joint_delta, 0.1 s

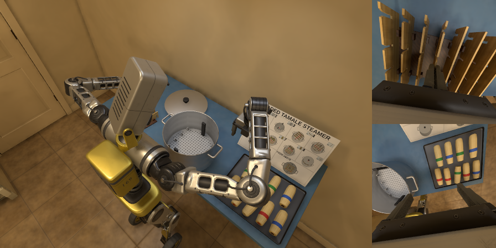R joints 143 65 -118 103 -65 106 -144, 377 -338 353, 0 0 -100, 0 -100 0, 110. L joints 109 89 -128 108 85 -72 10, 339 446 64, 0 0 -100, -17 -99 0, 3. Torso joints 472. Base. Camera -181 -513 1109, 47 43 -77, 66 -75 -2

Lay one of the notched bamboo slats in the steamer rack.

R500501500500500500500500 L508507512506502480499497 B500500500
